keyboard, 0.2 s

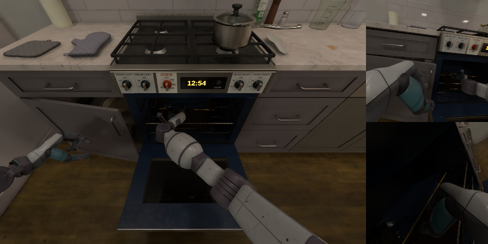R -54 695 705, -25 41 88, 96 0 28, 23, tips 21 28 153, 22 88 155, 9 55 93. L -417 530 317, 61 73 30, 19 23 -95, 23, tips 21 -28 153, 22 -88 155, 9 -54 93. Base. Head 0 49. Camera 1216, 0 75 66, 100 0 0

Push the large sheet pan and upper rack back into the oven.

R> a2 w9 L> x1
